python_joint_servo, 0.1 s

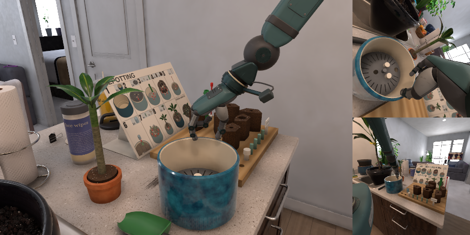R joints -50 26 120 -5 -18, 399 405 1078, 18 -8 -98, 44 90 0, 28, tips 15 17 125, 15 77 125, 7 43 74. Torso joints 790. Base. Camera -84 759 1358, 82 -45 -36, -49 -87 -3
arm.servo_j([-0.866, 0.462, 2.098, -0.092, -0.319])
arm.gripper.move(0.028)
arm.move_thumb(0.015, 0.017, 0.125)
arm.move_index(0.015, 0.077, 0.125)
arm.move_middle(0.007, 0.043, 0.074)
torso.move(0.790)
base.move(0.000, 0.000, 0.000)

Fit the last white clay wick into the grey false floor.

arm.servo_j([-0.781, 0.405, 2.173, -0.105, -0.298])
